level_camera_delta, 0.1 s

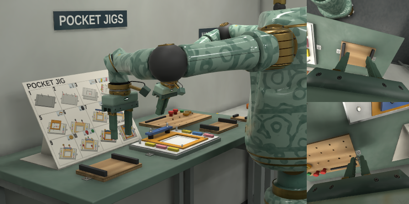R 21 399 1874, -26 94 21, -63 0 -77, 15. L -102 353 1356, 0 100 0, -63 0 -78, 50. Base. Camera 479, 0 19 98, 100 2 0

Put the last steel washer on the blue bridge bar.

R510490445492500490485 L500500500
